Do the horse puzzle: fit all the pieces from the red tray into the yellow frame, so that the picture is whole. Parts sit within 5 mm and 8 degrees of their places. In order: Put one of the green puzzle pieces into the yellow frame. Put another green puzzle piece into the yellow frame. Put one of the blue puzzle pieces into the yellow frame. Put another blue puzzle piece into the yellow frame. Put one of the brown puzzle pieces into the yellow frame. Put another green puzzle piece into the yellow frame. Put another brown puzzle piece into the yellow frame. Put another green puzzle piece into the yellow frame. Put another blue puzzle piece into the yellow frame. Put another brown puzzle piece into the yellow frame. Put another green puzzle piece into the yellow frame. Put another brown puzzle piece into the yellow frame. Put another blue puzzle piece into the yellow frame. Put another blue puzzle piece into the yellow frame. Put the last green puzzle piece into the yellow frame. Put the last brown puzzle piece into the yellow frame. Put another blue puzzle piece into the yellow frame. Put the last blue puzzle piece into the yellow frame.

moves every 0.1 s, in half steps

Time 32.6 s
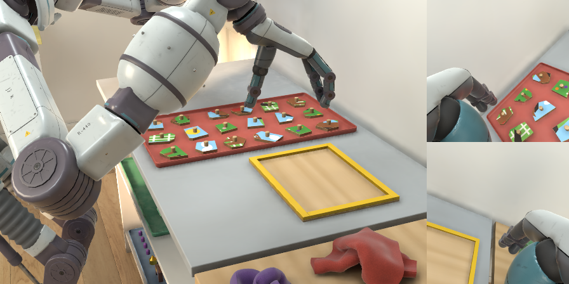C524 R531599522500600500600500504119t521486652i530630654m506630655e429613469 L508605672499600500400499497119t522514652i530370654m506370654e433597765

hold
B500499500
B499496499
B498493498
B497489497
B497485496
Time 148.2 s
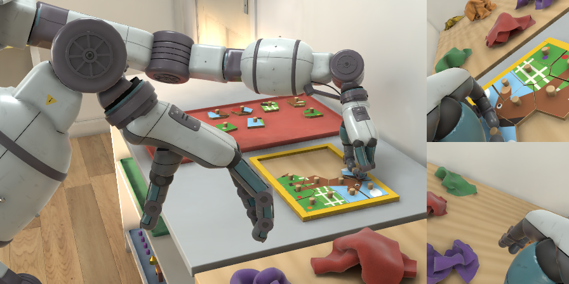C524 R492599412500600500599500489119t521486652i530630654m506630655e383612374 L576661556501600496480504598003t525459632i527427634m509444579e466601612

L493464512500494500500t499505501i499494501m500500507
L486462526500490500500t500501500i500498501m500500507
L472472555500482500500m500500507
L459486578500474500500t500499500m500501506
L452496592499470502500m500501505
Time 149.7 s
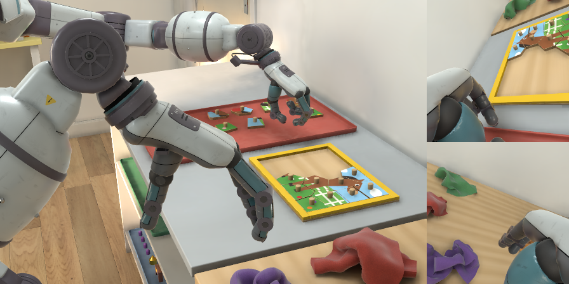C524 R492599412500600500599500489119t521486652i530630654m506630655e383613374 L542653618503600498418504557009t525463633i526421635m509445593e416597678

L450498596500468500500
L448500595499468502500
L449500593501468503500
L449500593502468501500
L449498593500468500500
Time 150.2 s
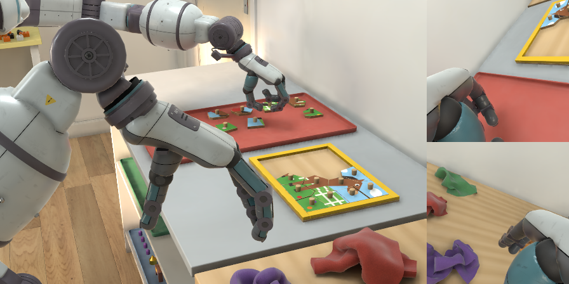C524 R492599412500600500599500489119t521486652i530630654m506630655e383613374 L528653643503600499405503530009t525463633i526421635m509445593e396583691

L450498591500468500500
L453500590502470501500
L457502579502472501500
L463502567500476500500
L473504549500484500500
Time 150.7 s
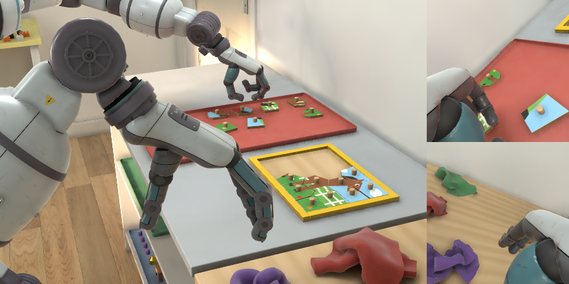C524 R492599412500600500599500489119t521486652i530630654m506630655e383613374 L516653665503600500400503503009t525463633i526421635m509445593e383564697

L481506535500490500500
L490506518502494501500
hold
hold
hold
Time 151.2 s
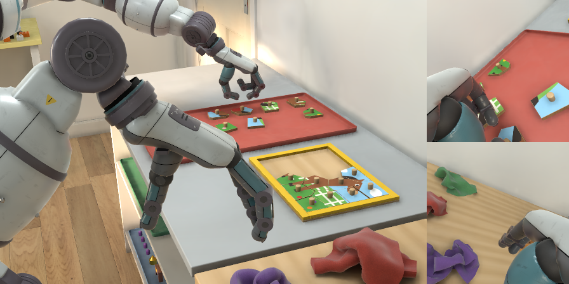C524 R492599412500600500599500489119t521486652i530630654m506630655e383613374 L514654670503600500400503498009t525463633i526421635m509445593e382561697

L499516502
L496532503499500502500
L497538501
L500534500
L500528500
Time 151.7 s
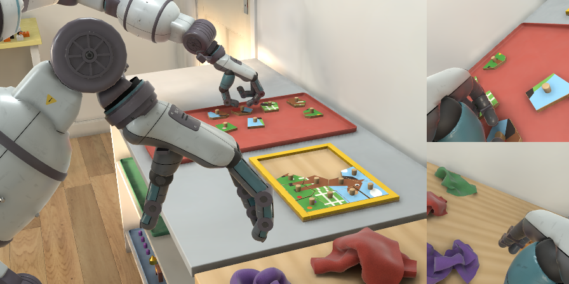C524 R492599412500600500599500489119t521486652i530630654m506630655e383613374 L513661670502600500400502498009t525463633i526421635m509445593e383565697

L499520502
hold
L498502499
hold
L500502500i499499500
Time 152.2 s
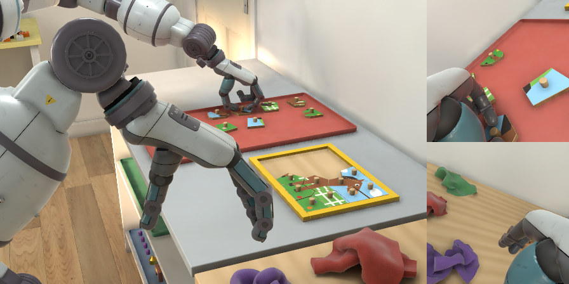C524 R492599412500600500599500489119t521486652i530630654m506630655e383613374 L513663670502600500400502497009t525462633i526421635m509445593e383566697

Lt500499500i500501500
L500502500500498500500t499496500i500504500
hold
Lt500496500i501504500
Lt500497500i500504500
Li500504500
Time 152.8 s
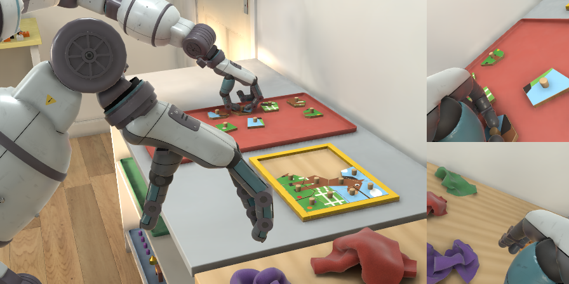C524 R492599412500600500599500489119t521486652i530630654m506630655e383613374 L513663670502600500400502497003t524459633i527425635m509445593e383566697

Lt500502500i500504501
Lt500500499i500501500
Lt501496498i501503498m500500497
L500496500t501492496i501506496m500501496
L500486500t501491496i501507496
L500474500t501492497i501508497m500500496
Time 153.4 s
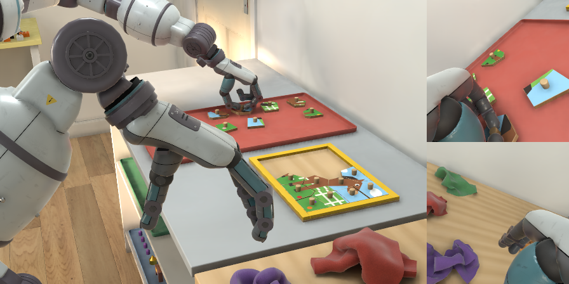C524 R492599412500600500599500489119t521486652i530630654m506630655e383613374 L513662670502600500400502497000t524457632i527429634m509446590e383565697

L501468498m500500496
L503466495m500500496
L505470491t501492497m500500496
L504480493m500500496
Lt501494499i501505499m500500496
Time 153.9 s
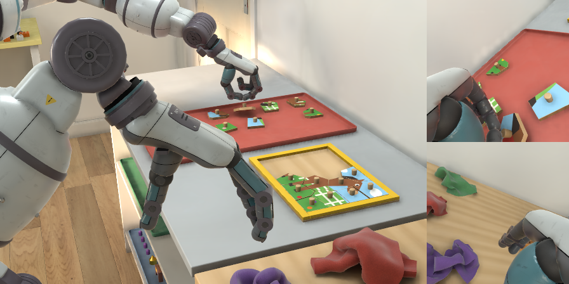C524 R492599412500600500599500489119t521486652i530630654m506630655e383613374 L514654669502600500400502497000t525451630i528435632m509446583e382562697

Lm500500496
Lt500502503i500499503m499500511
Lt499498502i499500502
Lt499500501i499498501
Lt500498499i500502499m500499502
